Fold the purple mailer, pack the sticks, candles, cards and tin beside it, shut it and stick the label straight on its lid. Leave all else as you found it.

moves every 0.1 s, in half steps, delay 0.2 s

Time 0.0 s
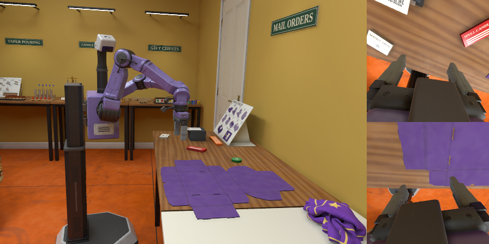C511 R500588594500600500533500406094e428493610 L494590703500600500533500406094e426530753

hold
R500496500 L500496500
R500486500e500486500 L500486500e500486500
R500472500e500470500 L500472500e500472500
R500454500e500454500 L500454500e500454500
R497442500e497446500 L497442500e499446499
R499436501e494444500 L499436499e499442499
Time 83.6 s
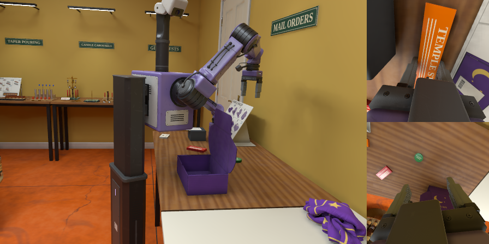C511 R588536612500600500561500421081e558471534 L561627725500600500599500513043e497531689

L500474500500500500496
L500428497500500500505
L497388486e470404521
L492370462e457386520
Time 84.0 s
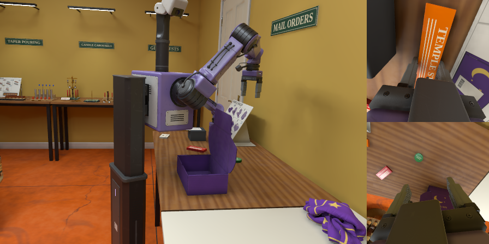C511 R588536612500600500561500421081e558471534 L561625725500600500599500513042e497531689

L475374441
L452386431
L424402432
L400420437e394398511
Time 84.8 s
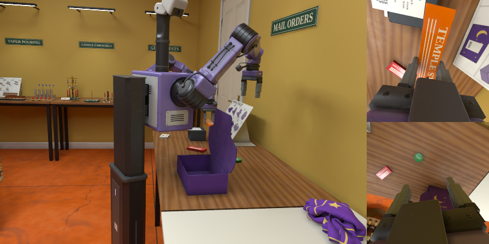C511 R588536612500600500561500421081e558471534 L543591709501600501599499513041e474495694

L447478466
L473490483
L490496493
hold
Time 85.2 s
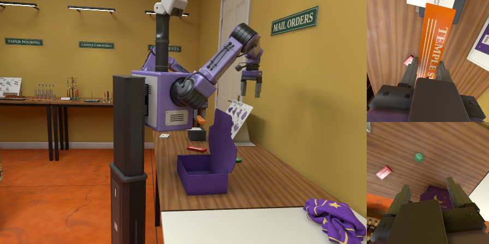C511 R588535612500600500561500421081e558471534 L529585701501600501599499513041e458487693

hold
hold
B500500497
B500500489
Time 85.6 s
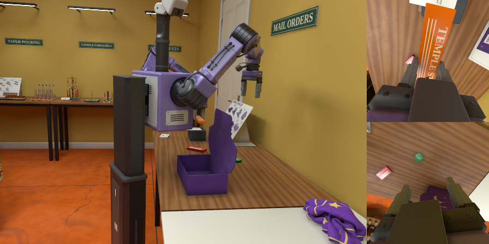C511 R588536612500600500561500421081e558471534 L529585701500600500599500513041e457486693

B500500477
B500500464
R503500494 L503498497 B500500452
L504498496500502500500 B500500441
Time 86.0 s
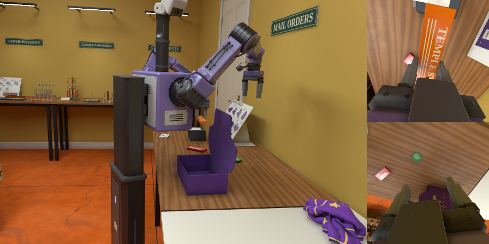C511 R589536608500600500558500418081e557471532 L533585699500600500600500510041e460486693

B500500432
B500500426
L501500499 B500500421
B500500417
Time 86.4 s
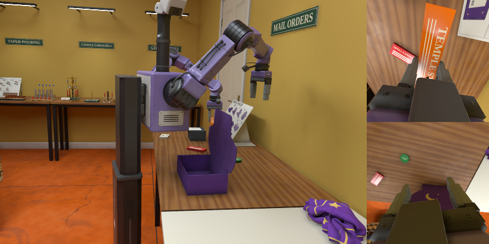C511 R594536586500600500543500410081e550471518 L554585685500600500600500492041e480486693

R500500497 B500500415
B500500416
B500500420
B500500425
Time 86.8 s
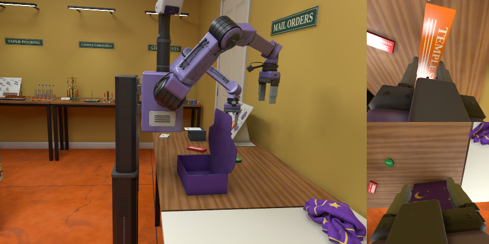C511 R594536556500600500521500402081e536471500 L578585661500600500595500469041e507486686

B500500431
B501500439
B501500449
R500500503 L499500501 B500500461
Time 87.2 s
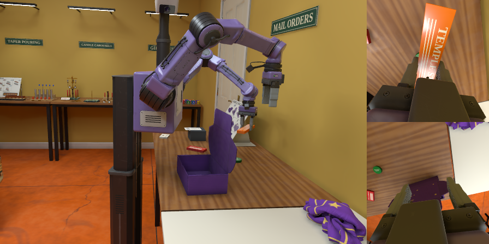C511 R588536529500600500501500400081e519471486 L594585636500600500587500450041e531486675

B500500473
B500500486
R500498506 L497498506 B497500495
B491500500
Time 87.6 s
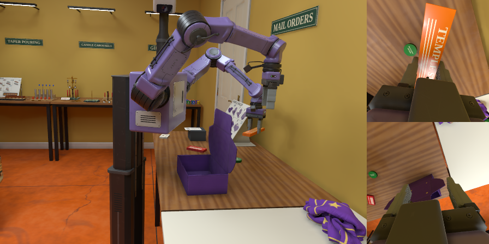C511 R583536517500600500490500400081e508471481 L600585622500600500581500441041e542486666

B487500501
hold
B497500507
L501502499500498500500 B500500517
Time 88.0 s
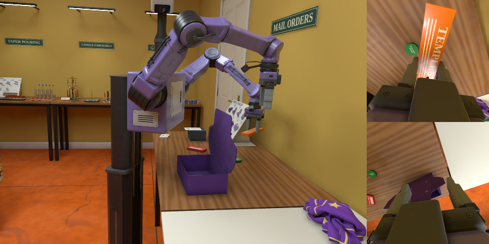C511 R580536518500600500490500400081e505471481 L597585623500600500581500441041e540486667

L508506500 B500500530
R504502504 B501500542
L497498506 B501500553
R495496506 B500500563
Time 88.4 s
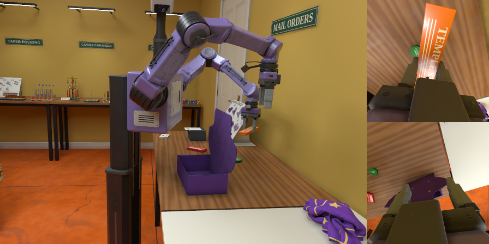C511 R583536524500600500496500400081e508471483 L594585630500600500584500446041e535486670

R497498503 L497498503 B499500571
R501500501 L499500501 B500500577
B500500581
B500500583
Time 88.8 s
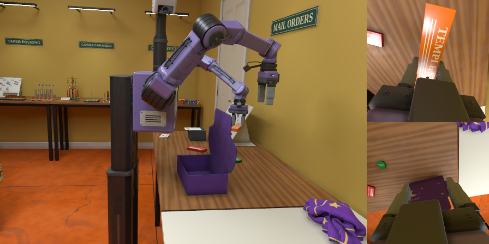C511 R588535547500600500514500401081e522471492 L581585654501600500593499462041e518486681

R499500501 B500500584
B500500583
B500500579
B500500573
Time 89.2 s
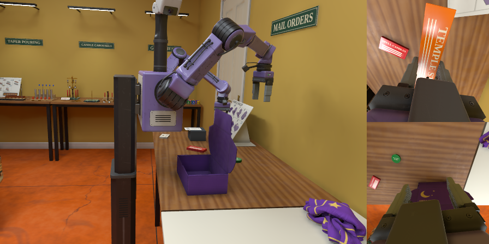C511 R591536577500600500536500407081e539471509 L559585679501600500599499485041e491486691

B500500565
B500500557
B500500546
R500500497 B500500535
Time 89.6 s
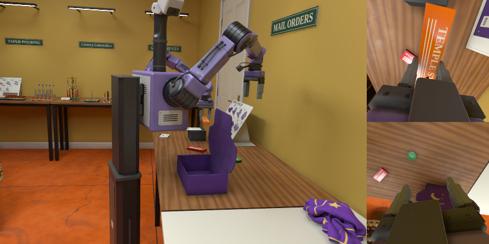C511 R588536603500600500554500416081e550471526 L536585696501600500600499505041e466486694

R501500496 L503498497 B500500522
hold
R503500494 L504498496
L503500497
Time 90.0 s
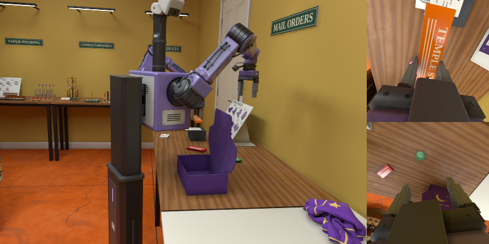C511 R584536614500600500561500421081e555471536 L524585703501600500599499514041e453486694

hold
L500500500
hold
hold
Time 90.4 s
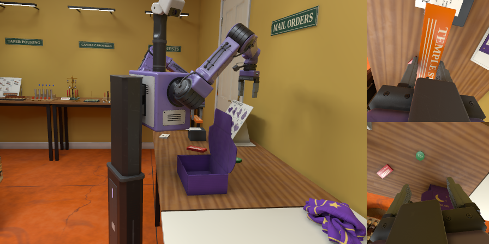C511 R585536613500600500561500421081e555471535 L525585702500600500599500514041e453486694

hold
hold
R497552506500502500500
R492604514
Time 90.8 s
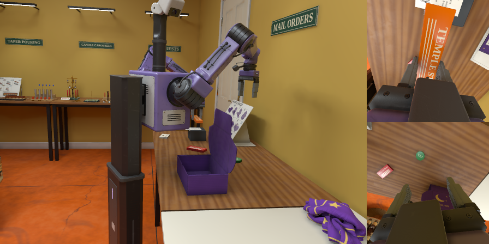C511 R585536613500600500561500421081e555471535 L525585702501600500599499514041e453486694

R489648520500504500500e531534532
R489656523e535542538
R491656522500504500500e535548544
R489658520500504500500e531552551
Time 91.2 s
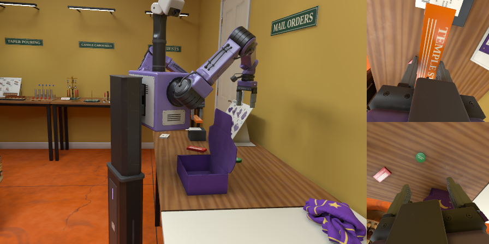C511 R583552616500600500560500420081e557474538 L525585702501600500599499514041e453486694

R487656520e529556557
R488658522501504499500e525562561
R488658522e522570564
R491654522501504499500e519576564
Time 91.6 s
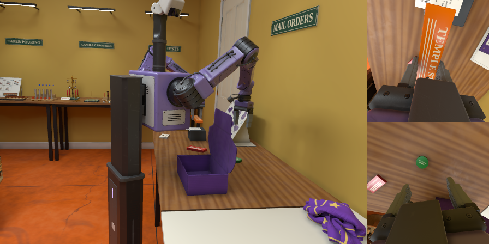C511 R582579619500600499558500419081e563483547 L525585702501600500599499514041e453486694

R492626517
R493592513
R496550507503502500500
R497522503
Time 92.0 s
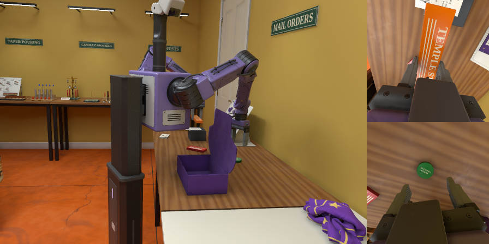C511 R580603623500600499557499418081e567495558 L525585702501600500599499514041e453486694

hold
hold
hold
R500500500
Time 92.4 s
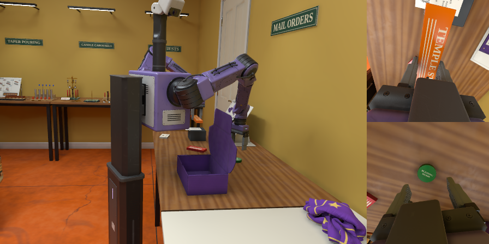C511 R580608623500600500556500417081e567498560 L525585702501600500599499514041e453486694

R499516501
R497546503
R496574504500500500496
R497590506
R499580504500500500496
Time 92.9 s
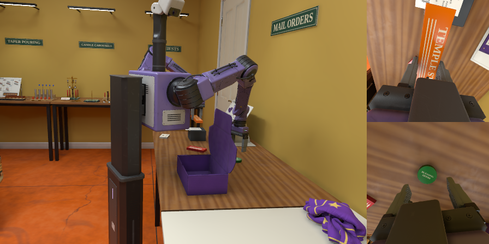C511 R580612624500600500556500417080e567500561 L525585702501600500599499514041e453486694

R499562501
R499536499501500499496e503528508
R499520499
R500508500500500500496
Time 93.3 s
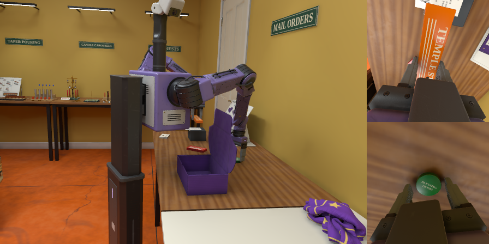C511 R579625624499600500556500417069e568509566 L525585702501600500599499514041e453486694

R500504500500500500500
R500500500500500500496
hold
R500498500500500500496
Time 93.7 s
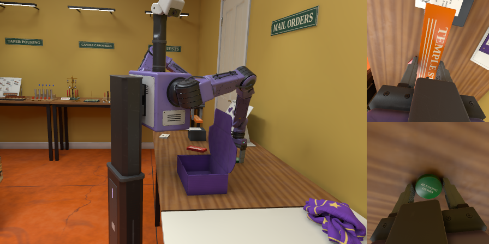C511 R579626624500600500556500417061e568511567 L525585702501600500599499514041e453486694

hold
R500500500500500500496
hold
R500474500
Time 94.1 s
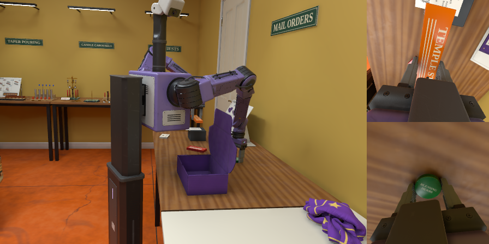C511 R579626624500600500556500417056e568511567 L525585702501600500599499514041e453486694

R501428499500500500496
R500382492500500500496
R495358479500500500505e494402442
R489352468e489400430
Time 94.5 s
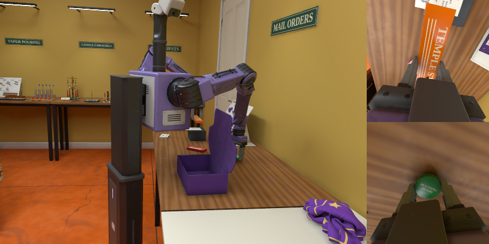C511 R579620624500600500556500417056e568508566 L525585702500600500599500514041e453486694

R489354462e485404423
R490354461e478410422
R490356461e473418420
R489354459e470428418
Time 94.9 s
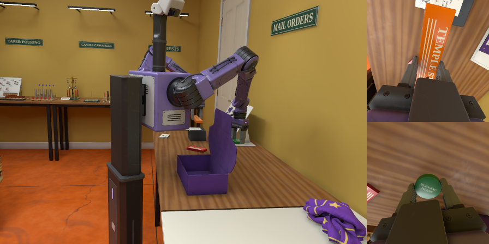C511 R578596619500600501556500417056e566491555 L525585702500600500599499514041e453486694

R489354459e466434419
R490354458e465442421
R490356458e461448425
R490356458e459454429
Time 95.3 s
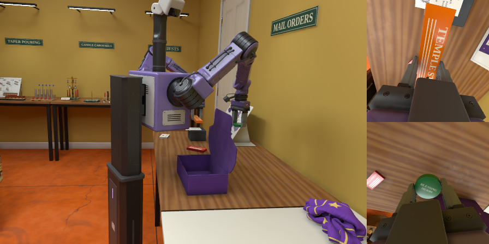C511 R576571613500600501556500417056e561478541 L525585702500600500599499514041e453486694

R489354459e455460434
R490370464e460468446
R492396471e469478460
R494434480
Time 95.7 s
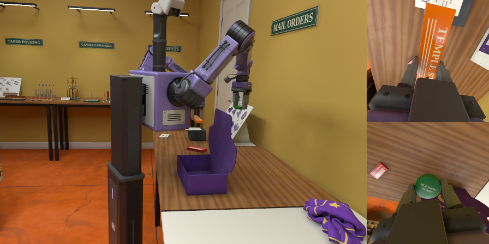C511 R575547606500600501556500417056e554470529 L525585702500600500599499514041e453486694

R498466490
R500488497
hold
hold
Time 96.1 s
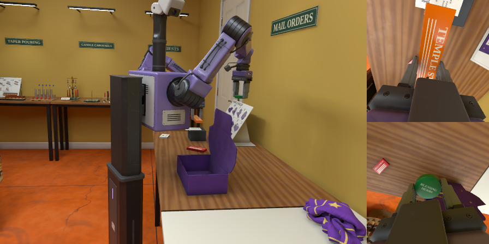C511 R574536603500600500556500417056e550467523 L525585702501600500599499514041e453486694

hold
B500500497
B500500487
B500500472
R503500497 L503500497 B500500456
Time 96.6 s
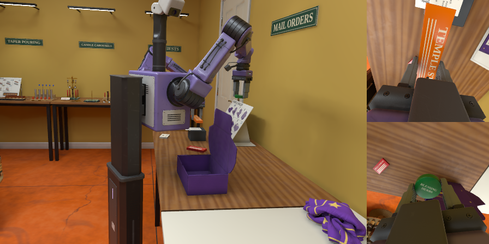C511 R574536603500600500556500417056e549467523 L525585702501600500599499514041e454486694

B500500443
R503500494 L504498496 B500500433
L503498497 B500500426
B500500421
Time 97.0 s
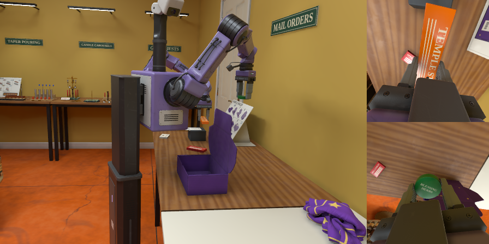C511 R576536591500600500547500412056e544467514 L539585695501600500600499503041e467486694

R499500499 B500500420
B500500423
B500500429
B500500437
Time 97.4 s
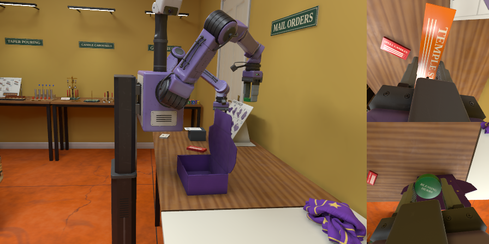C511 R578536565500600500527500404056e529467498 L563585675500600500598500481041e493486690

R499498501 B500500448
B500500461
R499498504 L497500503 B500500476
B498500492
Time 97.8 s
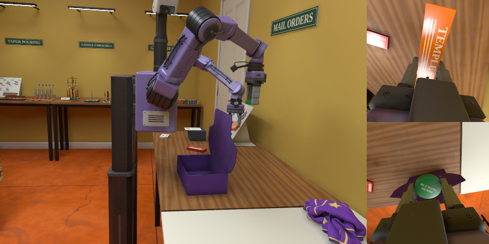C511 R575536544500600500509500400056e515467487 L580585655500600500593500464041e514486683

R500500506 L497500506 B490500508
B476499523
B460499537
B447498547
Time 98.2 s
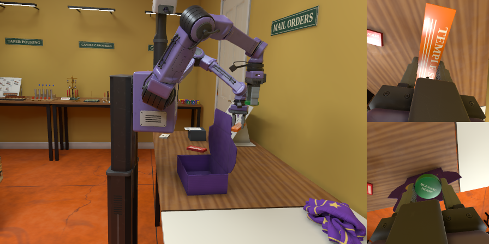C511 R572536541499600500506500400056e509467486 L581585652500600500592500461041e512486682

R485492502 L487492502 B439497553
L492494500 B437497556
B440497552
B447498546
